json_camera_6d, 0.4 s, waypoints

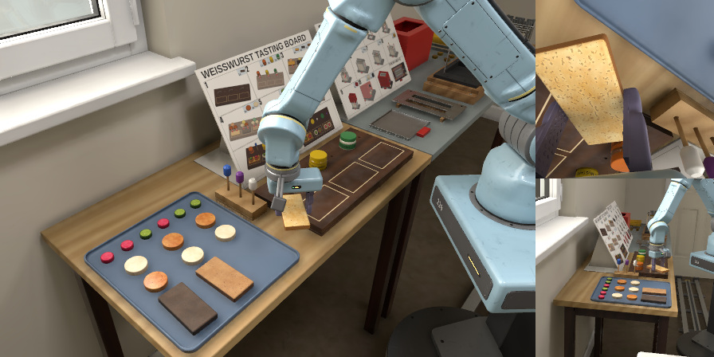R 28 63 918, -1 82 57, -99 7 -10, 51. Camera 647, 0 -82 -57
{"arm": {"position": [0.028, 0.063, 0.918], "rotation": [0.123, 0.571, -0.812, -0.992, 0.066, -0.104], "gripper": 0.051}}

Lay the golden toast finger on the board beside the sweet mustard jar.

{"arm": {"position": [0.077, 0.024, 0.972], "rotation": [-0.400, 0.528, -0.750, -0.917, -0.228, 0.328], "gripper": 0.048}}
